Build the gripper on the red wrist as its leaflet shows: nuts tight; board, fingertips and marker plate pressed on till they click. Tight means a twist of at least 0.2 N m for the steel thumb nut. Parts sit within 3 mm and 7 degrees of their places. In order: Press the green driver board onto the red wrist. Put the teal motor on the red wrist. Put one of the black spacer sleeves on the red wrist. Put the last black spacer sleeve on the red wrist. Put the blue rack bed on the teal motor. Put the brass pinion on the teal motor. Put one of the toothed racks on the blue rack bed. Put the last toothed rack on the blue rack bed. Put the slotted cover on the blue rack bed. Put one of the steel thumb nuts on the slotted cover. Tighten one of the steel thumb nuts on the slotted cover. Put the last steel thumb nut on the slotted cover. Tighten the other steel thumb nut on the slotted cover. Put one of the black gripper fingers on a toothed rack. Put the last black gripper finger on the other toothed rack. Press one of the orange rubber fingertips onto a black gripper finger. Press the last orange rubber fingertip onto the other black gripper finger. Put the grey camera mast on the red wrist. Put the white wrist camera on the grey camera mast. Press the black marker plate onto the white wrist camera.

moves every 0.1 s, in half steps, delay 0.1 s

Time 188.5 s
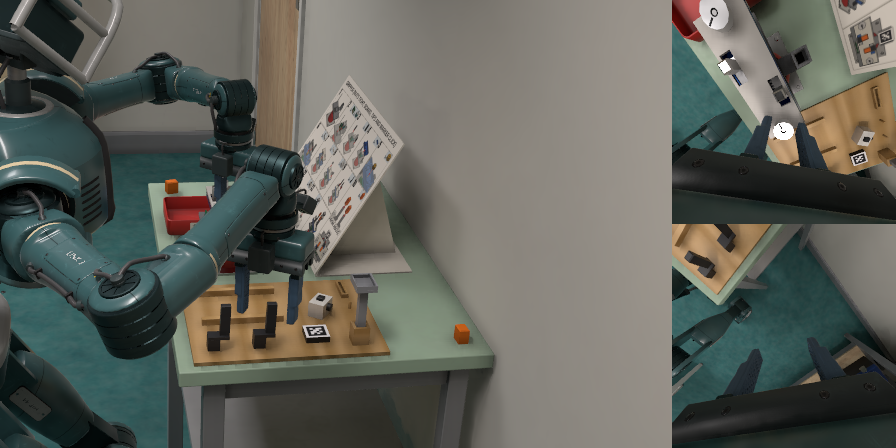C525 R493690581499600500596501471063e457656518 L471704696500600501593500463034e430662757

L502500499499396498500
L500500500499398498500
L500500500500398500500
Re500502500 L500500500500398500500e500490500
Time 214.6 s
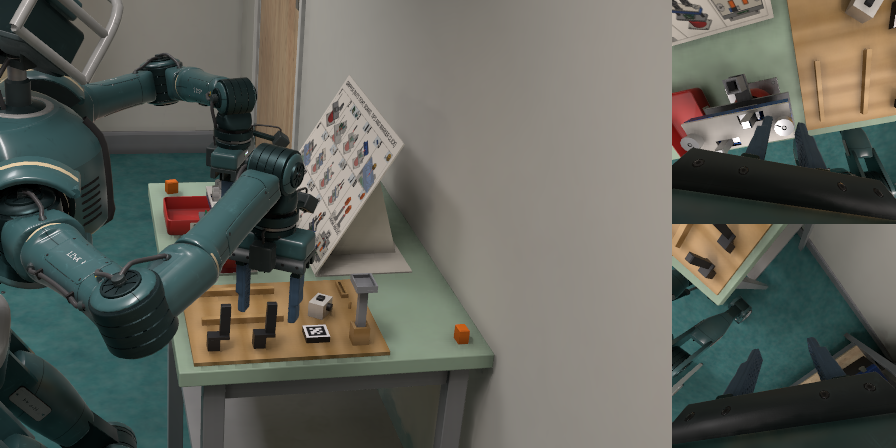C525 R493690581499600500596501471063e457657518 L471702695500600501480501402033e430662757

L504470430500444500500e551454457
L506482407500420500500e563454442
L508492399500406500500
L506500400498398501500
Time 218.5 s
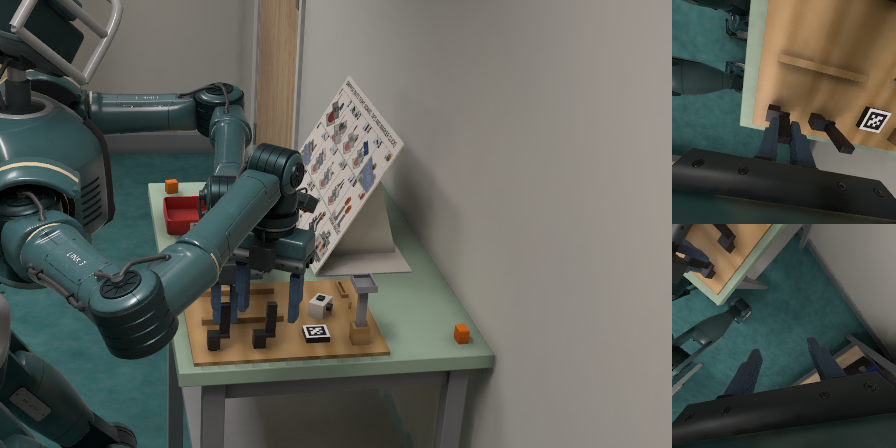C525 R493690581499600500596501471063e457657518 L475720628501600500598499522015e464657703

L498444537
L496436570
L490436590
L487438604
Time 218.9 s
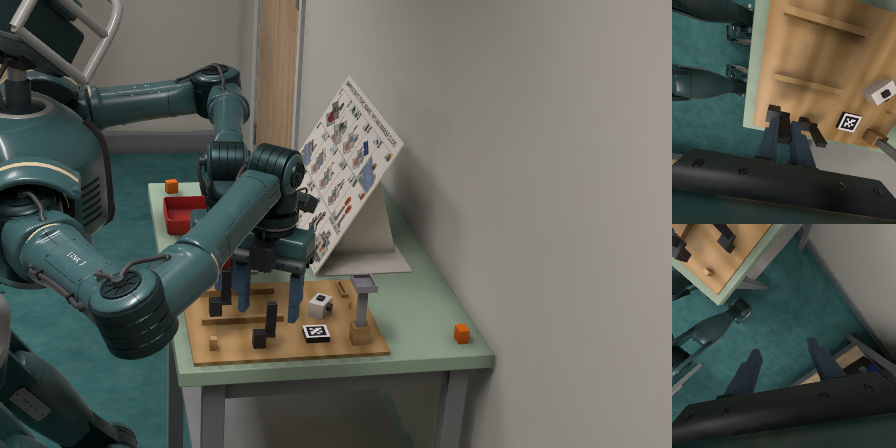C525 R493690581499600500596501471063e457657518 L474708638502600500598498522015e461651711

L486442610
L487446611
L486448614
L486448614
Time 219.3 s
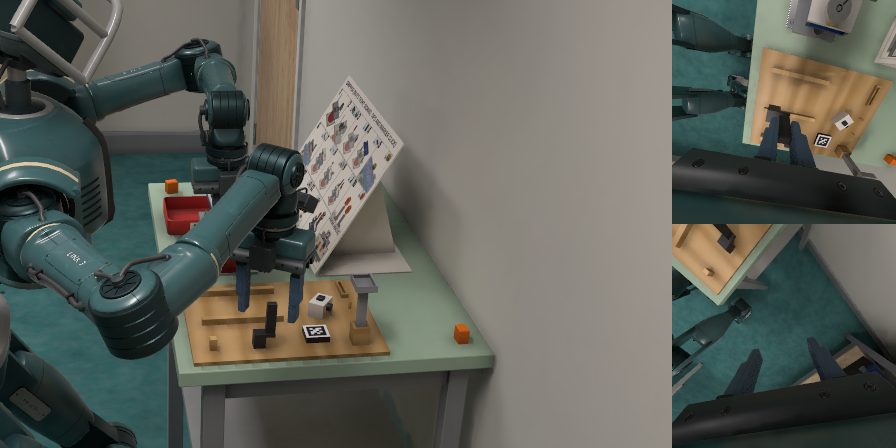C525 R493690581499600500596501471063e457657518 L472696662502600500598498522015e452646733

L488450616501500502500
L488454616e420494574
L486456617502500503500e419496565
L486460617e417504559
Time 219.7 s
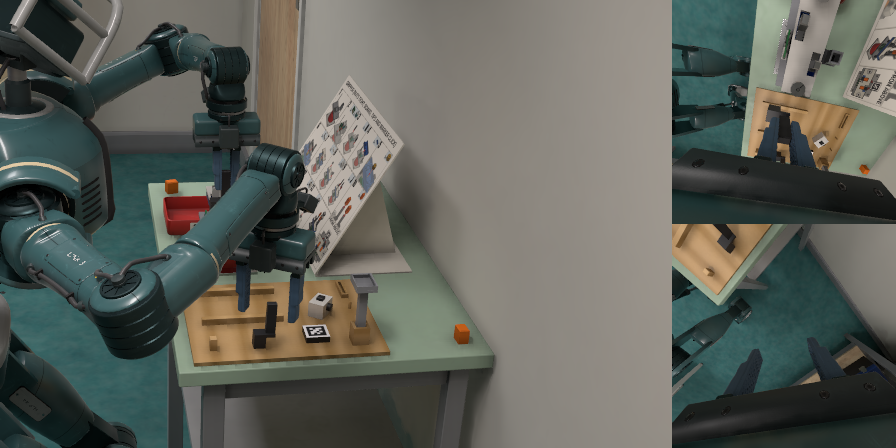C525 R493690581499600500596501471063e457657518 L469685687501600500598499522015e435645751

L487464619e417510552
L488480609e423516543
L489506593e435522533
L494526564501500502500e453524524
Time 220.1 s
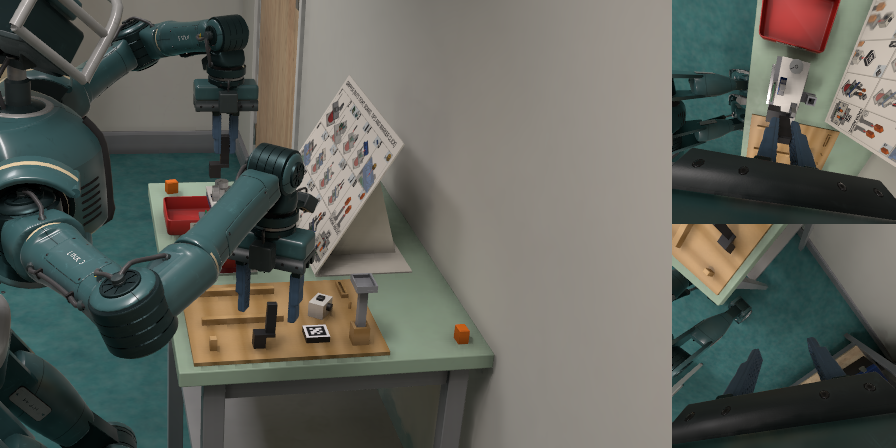C525 R493690581499600500596501471063e457656518 L466679712501600500598499522015e417647763

L497536528e476516511
L499530506
L502514499
hold
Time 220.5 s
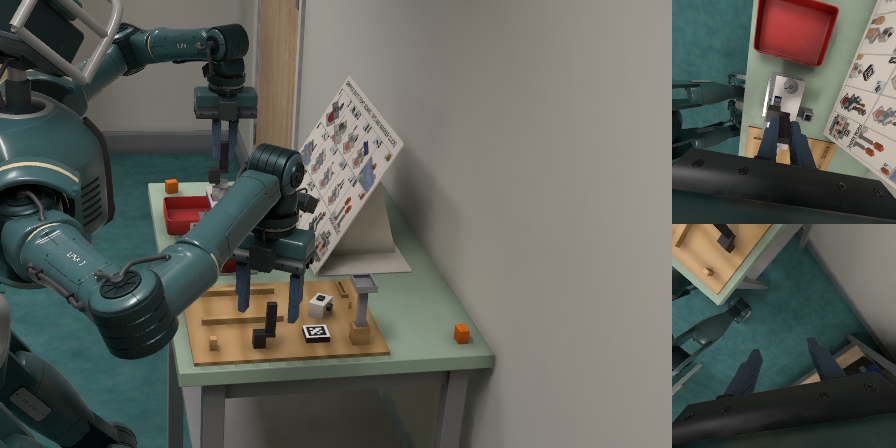C525 R493690581499600500596501471063e457657518 L466686718500600500598500522015e411651766

L500500500
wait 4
L501502502
L502506503
L502510503500498500500
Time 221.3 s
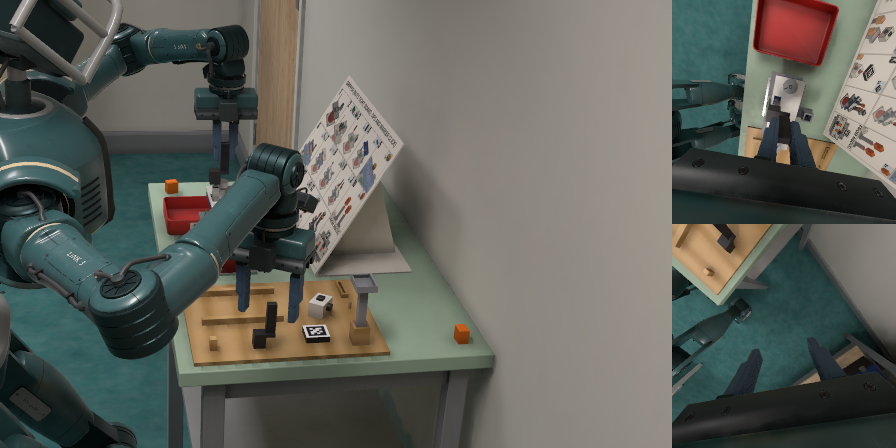C525 R493690581499600500596501471063e457657518 L466686718500600500598500522015e411651766

L501510502
L501510502
L500512500
L500512500
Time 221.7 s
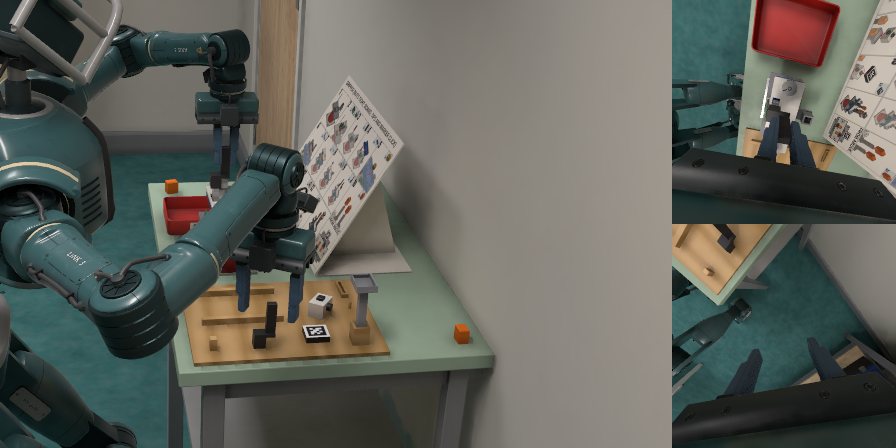C525 R493690581499600500596501471063e457657518 L466688718500600500597500523015e410652766

L502510499
L502510499
L500510500
L500510500
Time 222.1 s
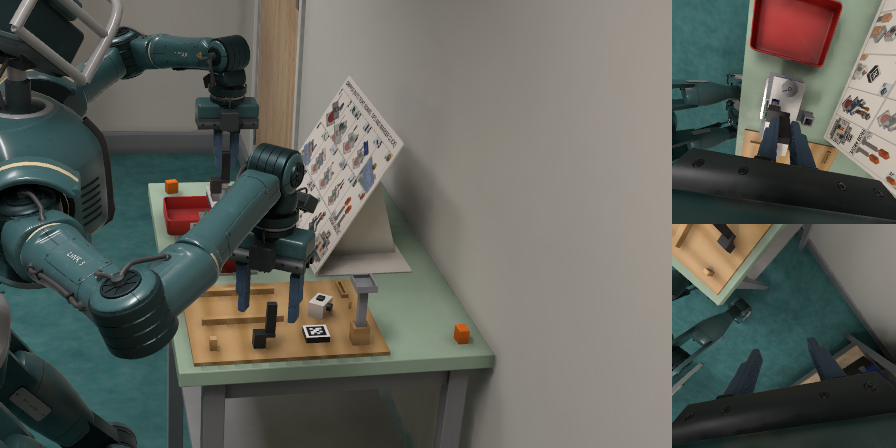C525 R493690581499600500596501471063e457657518 L466691718500600500597500523015e410653766

L500512500
L499510498
L498504497
L498500497
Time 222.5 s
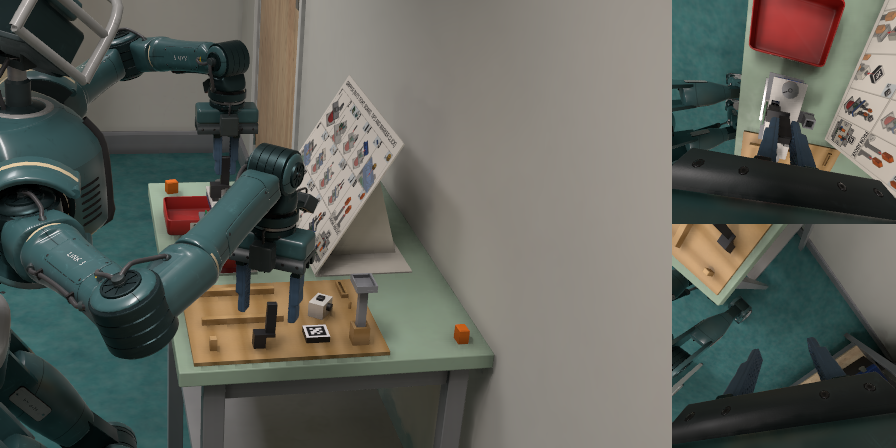C525 R493690581499600500596501471063e457657518 L466693718500600501597500523015e410654767

hold
hold
R500500500501500497462 L499500498500500500514
L499500498500500500509
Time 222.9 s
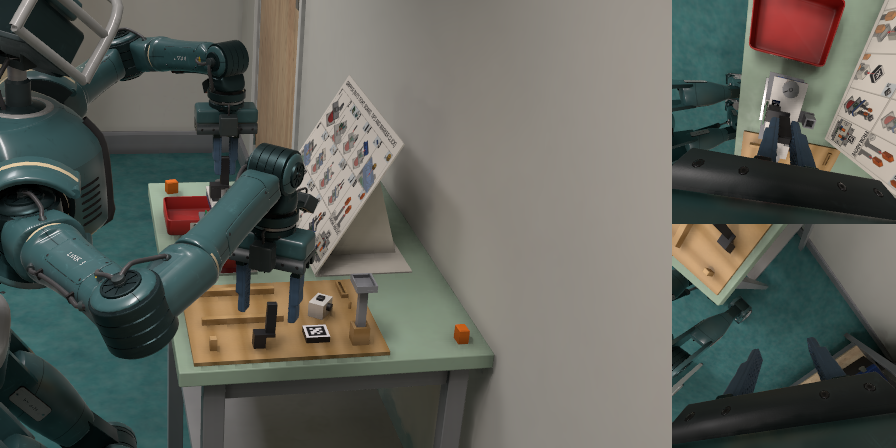C525 R493690581500600500596500471063e457657518 L466693718500600501597500523015e410654767

R499500498500500500500
R500500500
hold
hold
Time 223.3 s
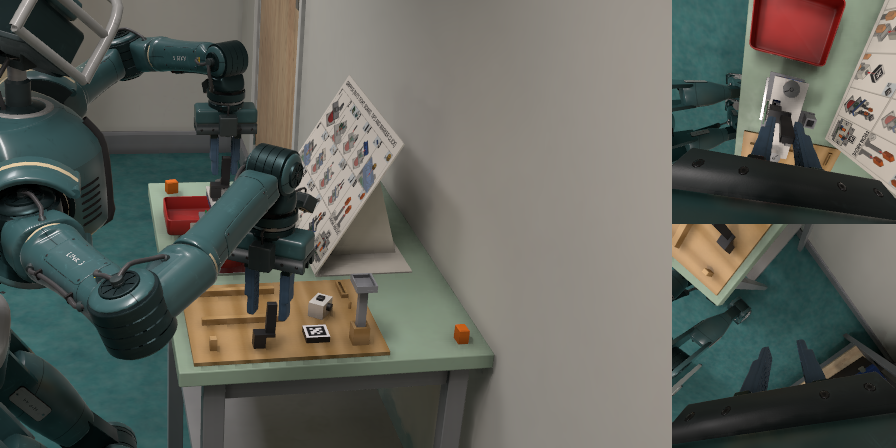C525 R493690581500600500596500471031e457657518 L466693718500600501597500523024e410654767

hold
hold
R499500506500502500500 L500494500
R498504523500510500500 L500478500
R499508546500522500500 L498460504
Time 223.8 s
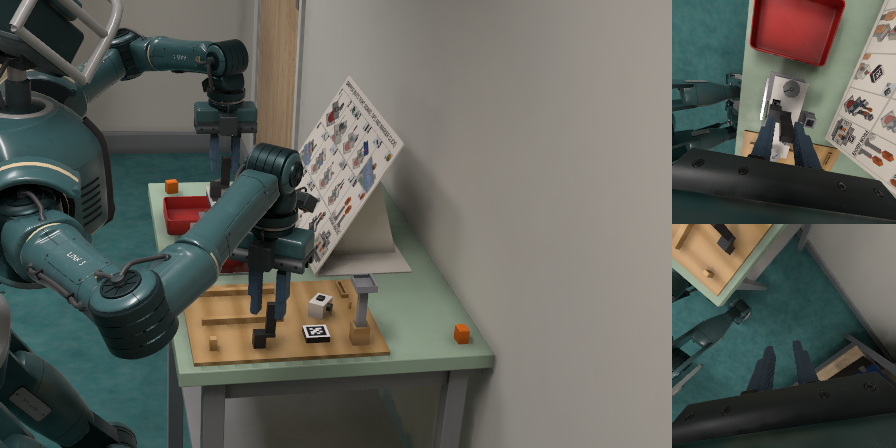C525 R493690582500600500595500469025e457657518 L466692718500600501597500523024e410654766

R499512572500540500500 L493444514
R498516595500556500500 L487448528498500501500
R498522609500572500500 L477488541
R497528616502582499500e565490581 L475530545
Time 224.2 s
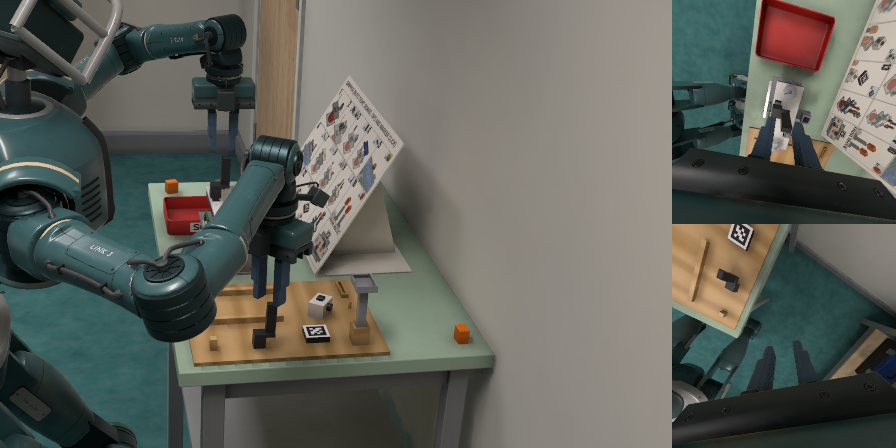C525 R493693599500600500579500439025e467656528 L464682722500600500597500523024e408651767

R497532616502582499500e560490592 L484546530
R500534613502574499500e554496596 L494538509
R499542601502558499500 L498520501
R499544579502538499500
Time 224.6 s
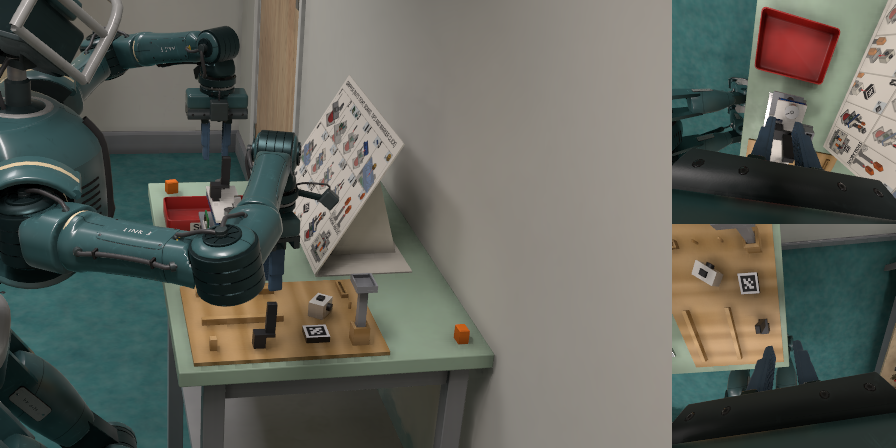C525 R492701625501600500533499406025e481654548 L461690727500600500597500523024e401655769

R501544545502518499500 L500500500
R500538519
R501520504
hold
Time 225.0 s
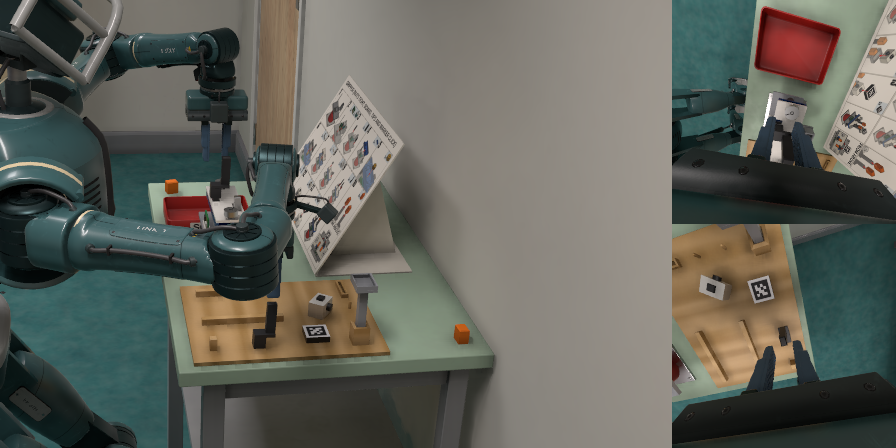C525 R492709633501600500521500402025e485658558 L461690727500600500597500523024e400655769

R499500498
hold
hold
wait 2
R503514501499498503500
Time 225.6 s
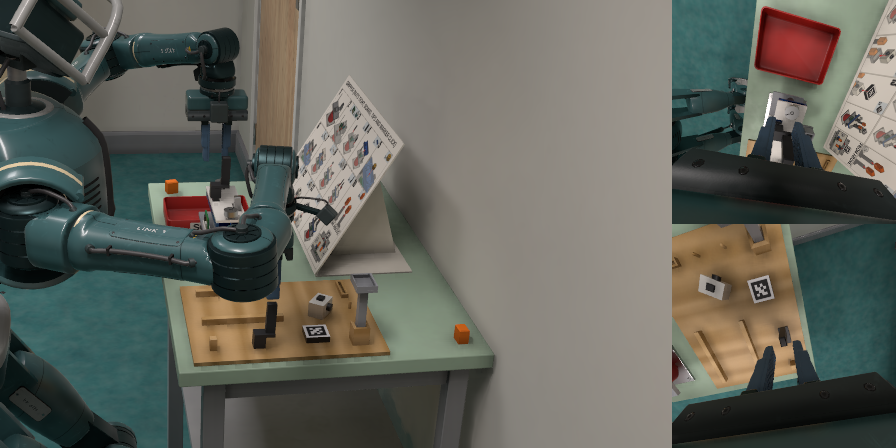C525 R492709633501600500522500402025e485658558 L461690727500600500597500523024e400655769

R504532502499496503500
R504544502501498502500
R503548501
R500540500
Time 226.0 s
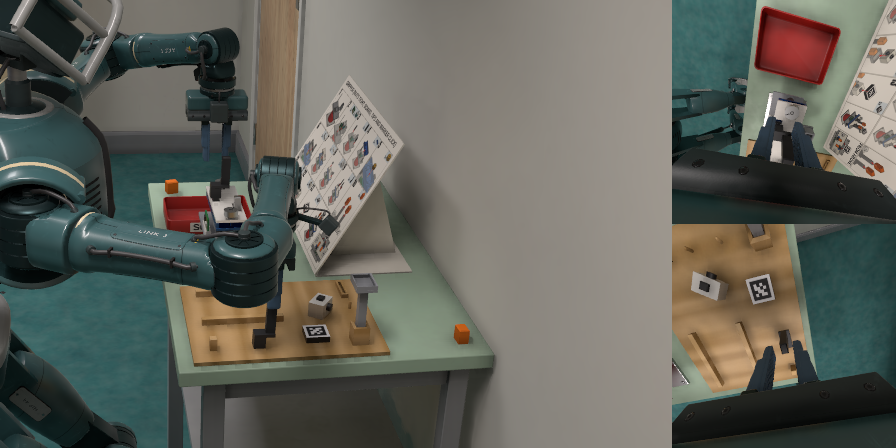C525 R492715634500600500523500403025e486661558 L461690727500600500597500523024e400655769

R500528500
R500514500
hold
hold
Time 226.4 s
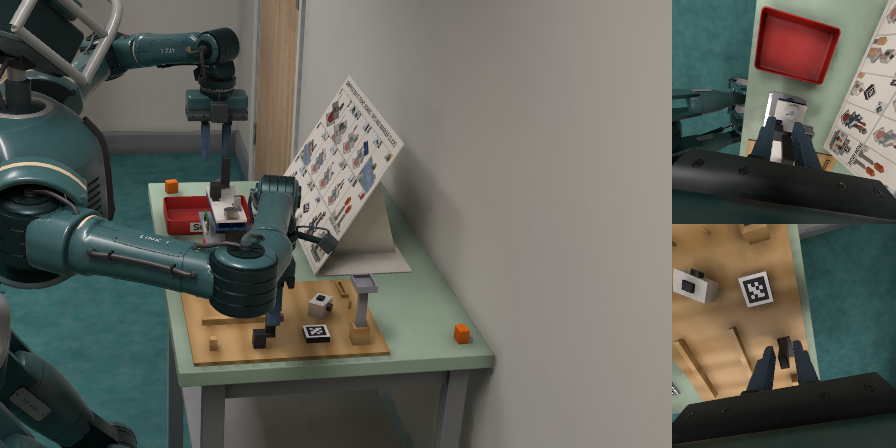C525 R493722634500600500523501403025e485664558 L461690727500600500597500523024e400655769

R500500500500500500474
hold
hold
hold
hold
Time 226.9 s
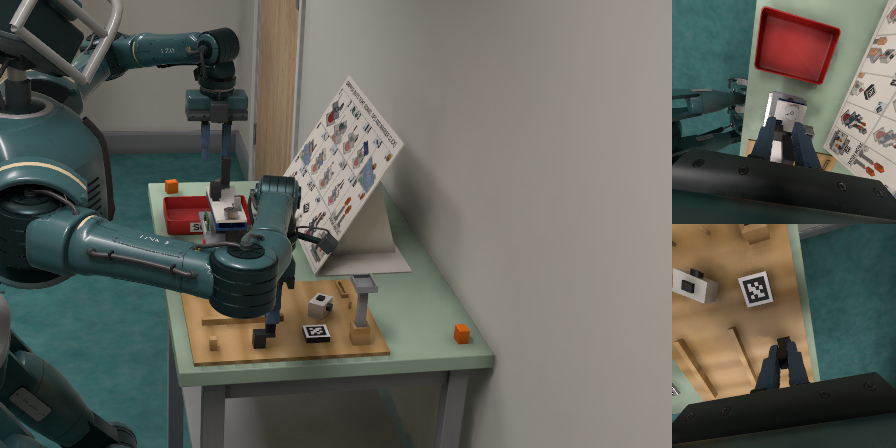C525 R492722634500600500523501403010e485664558 L461690727500600500597500523024e400655769

hold
R500498500 L499498498
R500486500 L490492488
R499470498 L478482474
R499454484 L454472463
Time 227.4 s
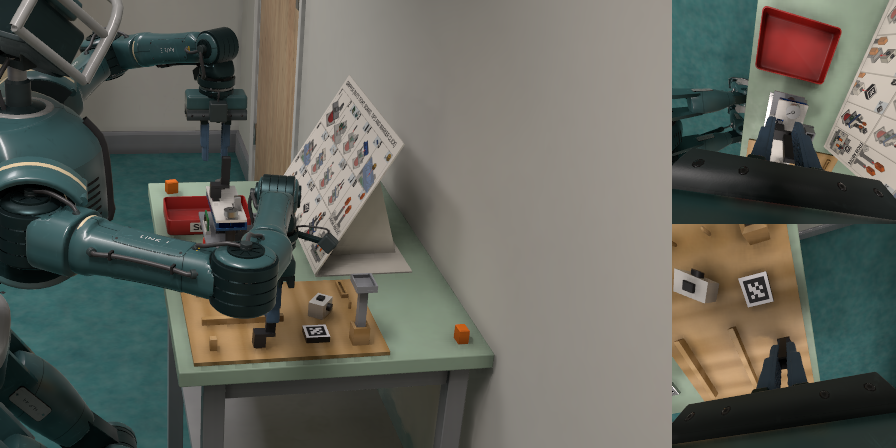C525 R493721634500600500523501403009e485664558 L460689726500600500597500523024e400655769

R500444467 L431464457
R500438438 L416458452
R501440413 L420454447e486474500
R500448402 L449446438
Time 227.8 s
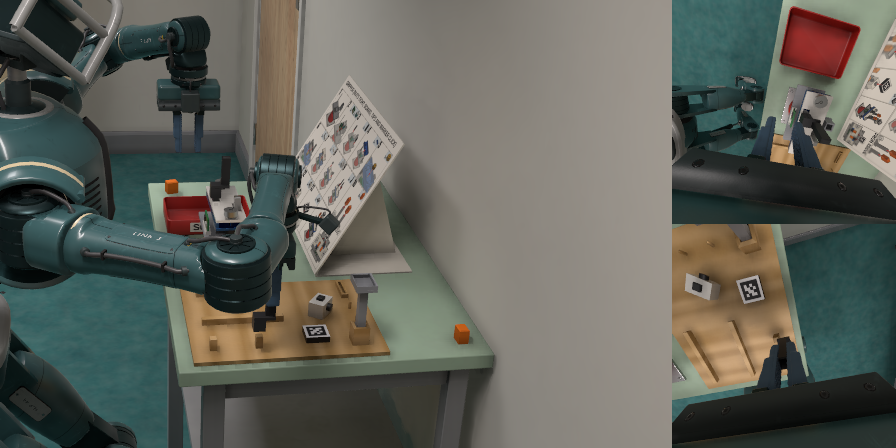C525 R493709626500600501523501403009e483659551 L446682717501600500597499523024e397653769

R501452399 L487438429
R503456395 L533440430
R500458395 L565446436498500501500e587438455
R501462399e434492433 L577454442e571434448
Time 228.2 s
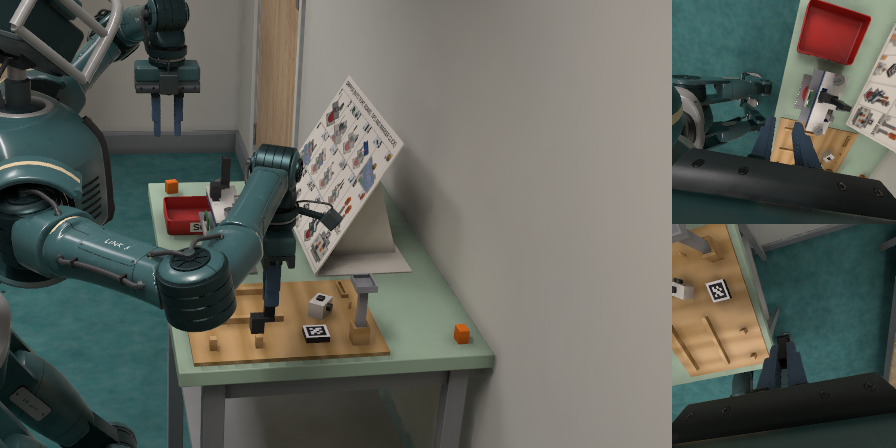C525 R493698604500600501523501403009e471656532 L443669703500600500597500523024e409642765

R500466409 L571460448e551436450
R501474428 L554468458e537452459
R500484450 L533478466e528470470
R501494476 L515488483
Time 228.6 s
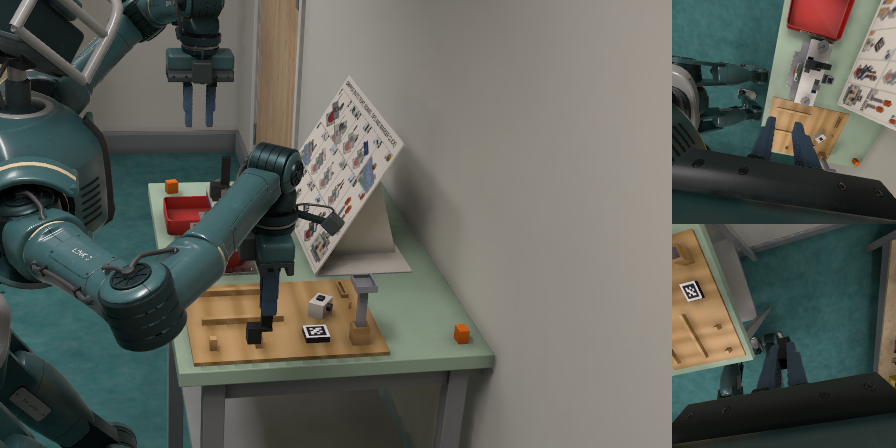C525 R493691584500600501523501403009e458655520 L457660691500600500597500523024e422629754

hold
R500500500
hold
B500500501
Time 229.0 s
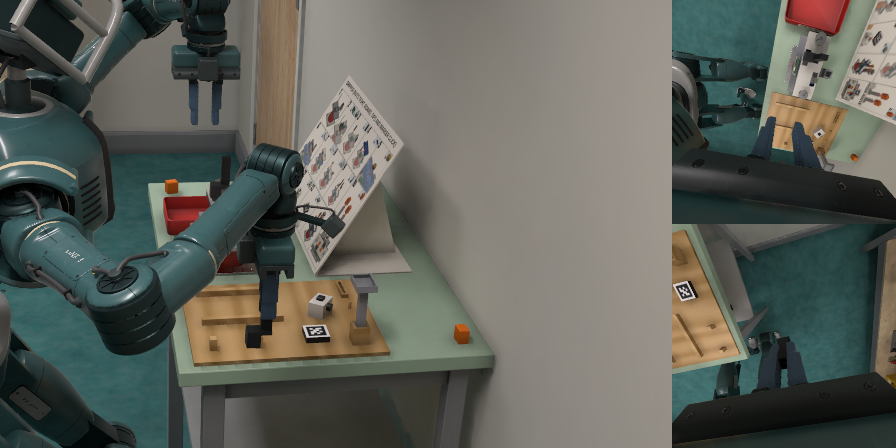C525 R493690581499600500523500403009e456655518 L459659689500600500597500523024e423627752

B500499508
B499497520
B499495535
B499494547
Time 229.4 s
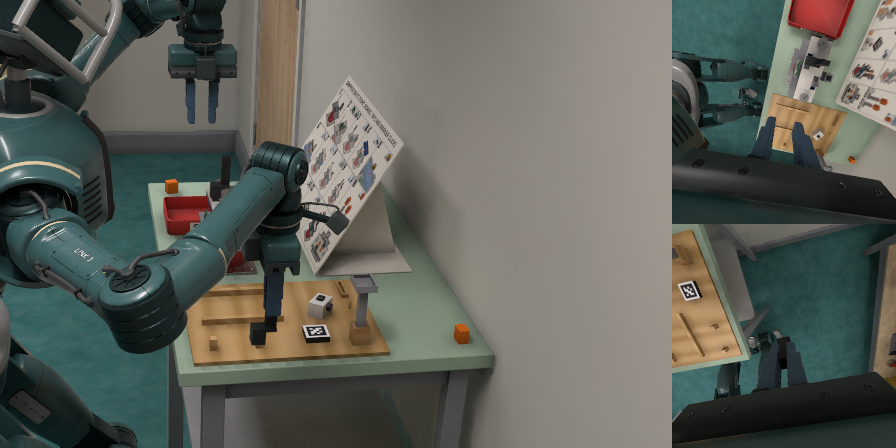C525 R495690585500600500527500404009e459655519 L457659691500600500596500527024e420627752

B499493558
B498492566
R500500500 B498491570
B498490572
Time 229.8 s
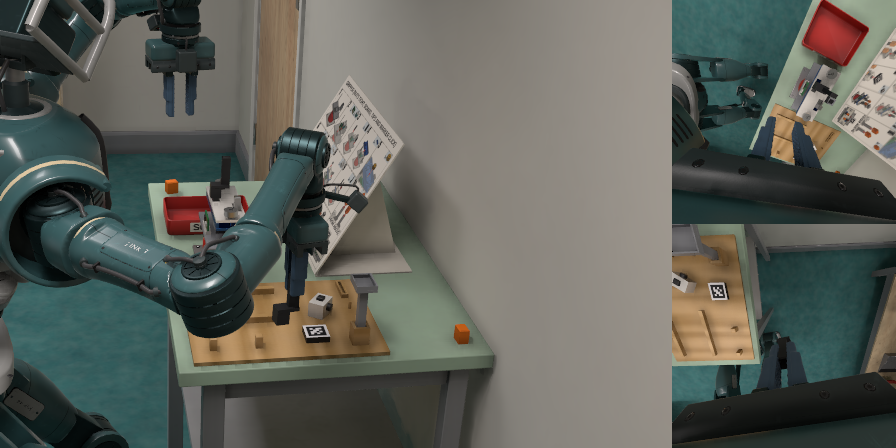C525 R503690602499600500544500410009e478655530 L446659700500600500590500544024e400627753

B498490570
B498491566
B499493558
B499494548
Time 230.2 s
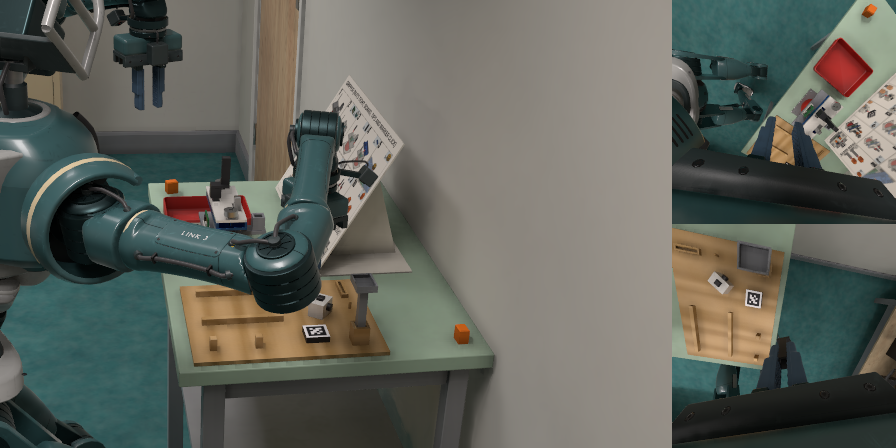C525 R507690622499600500562500421009e498655548 L431659706501600500579500562024e375627749

B499496535
B499497521
hold
hold
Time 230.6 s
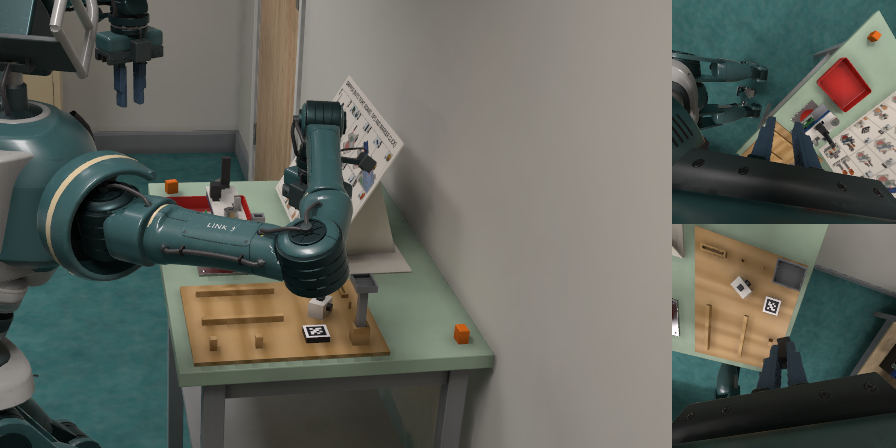C525 R508690632500600500569500428009e507655559 L424659708501600500573500569024e362627745

hold
hold
R491496515500488500500
R482492533500474500500
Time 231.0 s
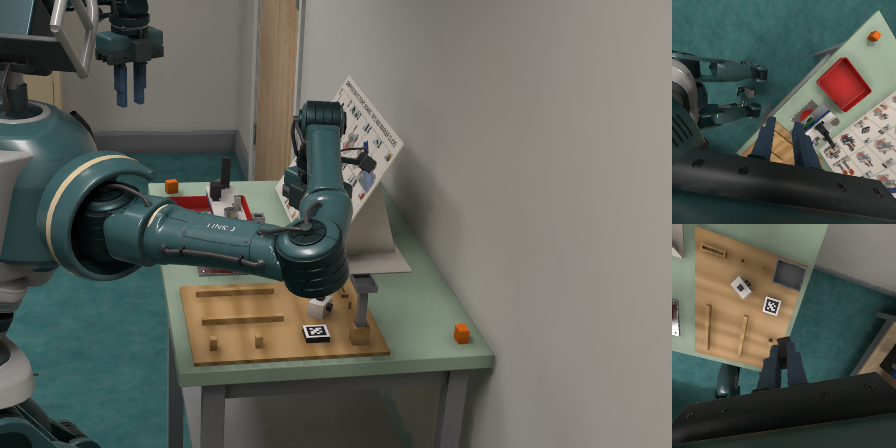C525 R508690632499600500569500428009e507655559 L424659708500600500573500569024e362627745

R471488556500456500500
R464484572500436500500
R458480580502420500500
R455478583502408500500e513474589
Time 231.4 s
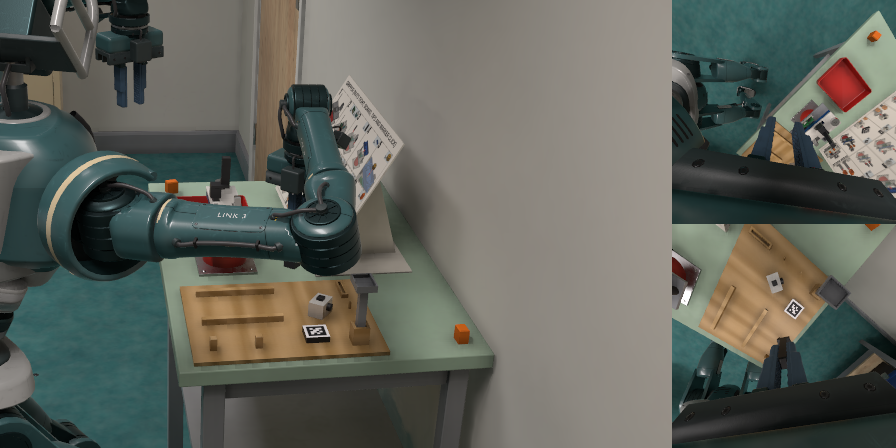C525 R501687645500600500592500461009e512653571 L424659708500600500573500569024e362627745

R454478581502404500500e505464586
R456480579502402500500e501472582
R458482576502402500500e494472580
R460482578502400500500e488470579
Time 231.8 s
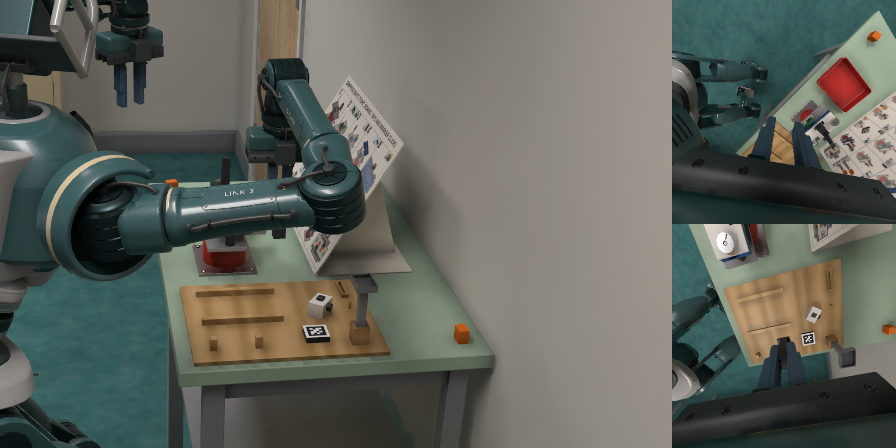C525 R491682663499600500594501533009e513647590 L424659708500600500573500569024e362627745

R458482578502400500500e485478583
R456482579502400502500e479478583
R455484583502400502500e471474584
R453484589502402500500e463482592
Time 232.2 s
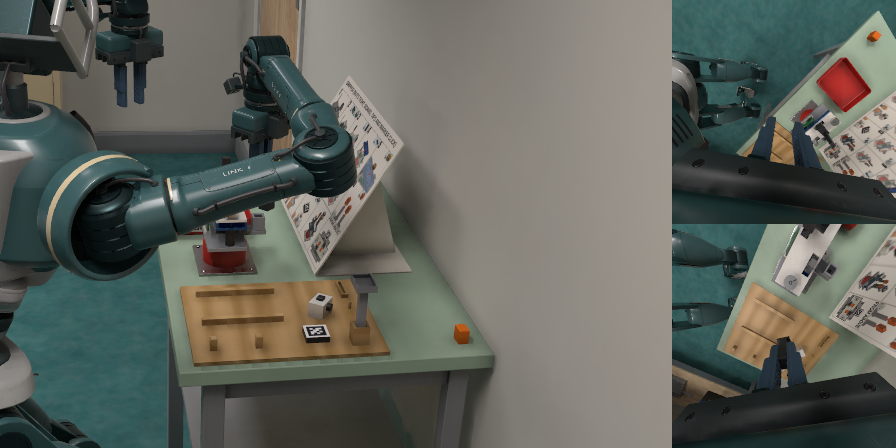C525 R482679680498600500546501589009e510641609 L424658708500600500573500569024e362627745

R449486595502406500500e455494599
R447494595502416502500
R455514583502448500500
R468532564502480500500
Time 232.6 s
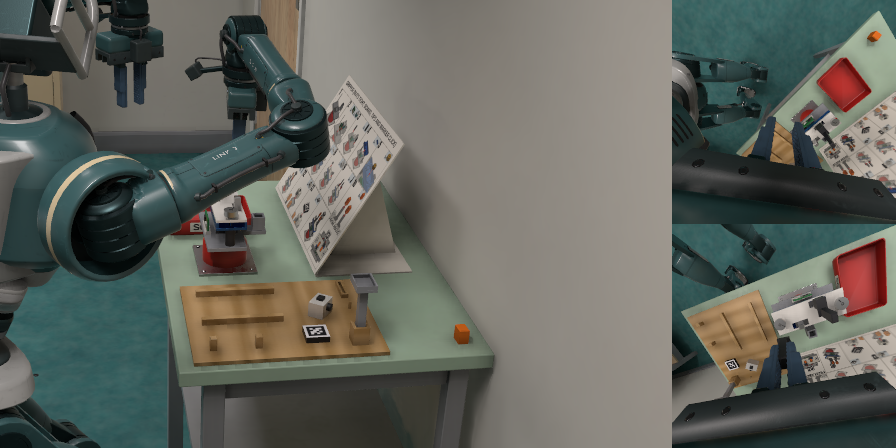C525 R470677701497600499483500598009e500639630 L424659708500600500573500569024e362627745

R484540535
R497536510
R500522498500500500500
hold
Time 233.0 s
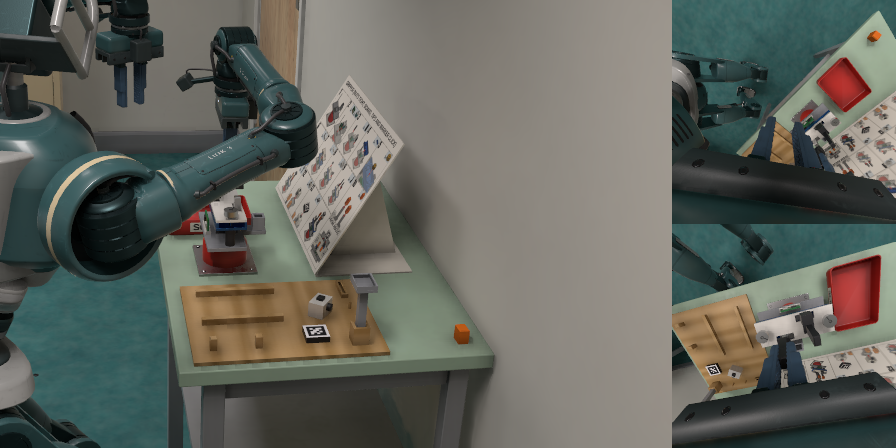C525 R467685707497600499478500598009e496643638 L424659708500600500573500569024e362627745

hold
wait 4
R500502500
R500506500
R500510500500498498500
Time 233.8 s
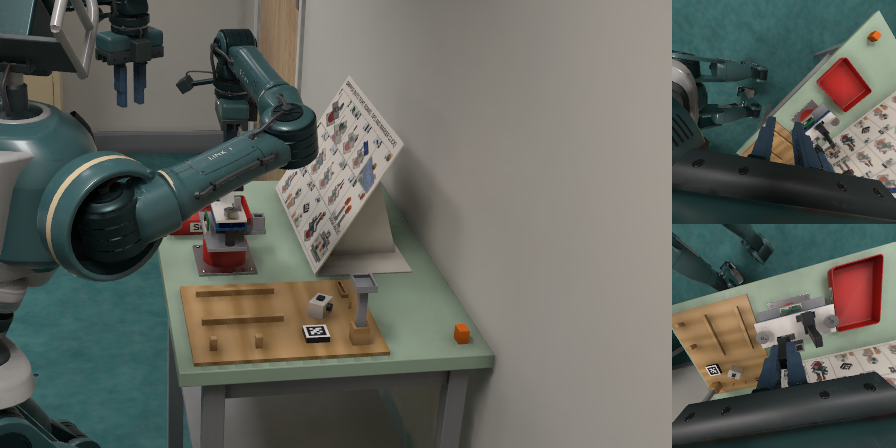C525 R467685707497600499478500598009e496643638 L424659708500600500573500569024e362627745

R500510500
R500510500500498500500
R500512500
R500512498
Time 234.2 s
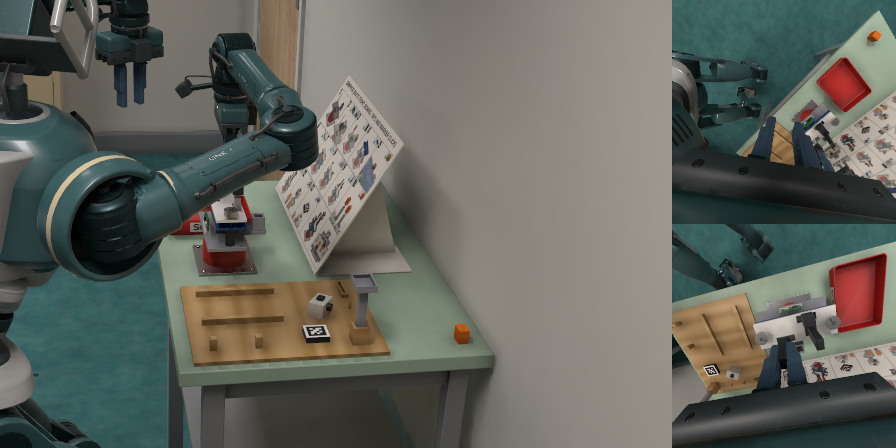C525 R467687707498600499477500597009e496644638 L424659708500600500573500569024e362627745

R500510498
R502508500
R502510502
R500510500
